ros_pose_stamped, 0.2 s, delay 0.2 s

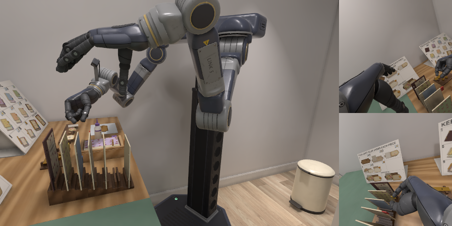R 563 -52 189, 31 77 -56, 88 -46 -15, 2, tips 15 34 124, 16 59 126, 6 44 75, -10 40 66, -22 39 60. L 599 178 338, 20 -45 -87, -73 52 -44, 96, tips 15 12 123, 21 -106 124, 4 -106 125, -13 -107 122, -28 -104 102. Base. Camera 781 568 371, -69 -67 -25, -70 71 2
right_pose: {position: {x: 0.5631, y: -0.0516, z: 0.1892}, orientation: {x: -0.774, y: -0.427, z: -0.362, w: 0.296}}
right_gripper: {position: 0.0025}
right_thumb: {thumb_x: 0.0152, thumb_y: 0.0340, thumb_z: 0.1241}
right_index: {index_x: 0.0161, index_y: 0.0594, index_z: 0.1256}
right_middle: {middle_x: 0.0064, middle_y: 0.0436, middle_z: 0.0746}
right_ring: {ring_x: -0.0099, ring_y: 0.0404, ring_z: 0.0663}
right_little: {little_x: -0.0216, little_y: 0.0392, little_z: 0.0599}
left_pose: {position: {x: 0.5992, y: 0.1777, z: 0.3378}, orientation: {x: 0.420, y: -0.871, z: 0.256, w: 0.007}}
left_gripper: {position: 0.0960}
left_thumb: {thumb_x: 0.0150, thumb_y: 0.0120, thumb_z: 0.1231}
left_index: {index_x: 0.0211, index_y: -0.1056, index_z: 0.1242}
left_middle: {middle_x: 0.0040, middle_y: -0.1062, middle_z: 0.1253}
left_ring: {ring_x: -0.0126, ring_y: -0.1069, ring_z: 0.1215}
left_little: {little_x: -0.0281, little_y: -0.1044, little_z: 0.1022}
base: {forward: 0.0000, left: 0.0000, turn_left: 0.000}

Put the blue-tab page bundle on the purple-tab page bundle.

right_pose: {position: {x: 0.5751, y: -0.0241, z: 0.1762}, orientation: {x: -0.777, y: -0.426, z: -0.377, w: 0.270}}
right_gripper: {position: 0.0026}
right_thumb: {thumb_x: 0.0154, thumb_y: 0.0349, thumb_z: 0.1242}
right_index: {index_x: 0.0160, index_y: 0.0597, index_z: 0.1257}
right_middle: {middle_x: 0.0064, middle_y: 0.0436, middle_z: 0.0748}
right_ring: {ring_x: -0.0097, ring_y: 0.0404, ring_z: 0.0666}
right_little: {little_x: -0.0214, little_y: 0.0393, little_z: 0.0599}
left_pose: {position: {x: 0.5991, y: 0.1778, z: 0.3377}, orientation: {x: 0.420, y: -0.871, z: 0.256, w: 0.007}}
base: {forward: -0.0002, left: 0.0001, turn_left: 0.000}
